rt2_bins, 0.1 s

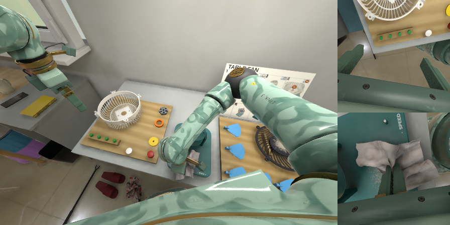R 250 -117 826, -1 -30 -95, -89 44 -13, 2. L 483 251 1079, -1 0 -100, -78 -62 0, 110. Base. Camera 139 -15 1367, 59 -14 -79, -22 -98 0

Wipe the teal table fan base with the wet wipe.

0 130 122 128 125 123 128 255 128 128 128 128 128 128 0 128 128 128
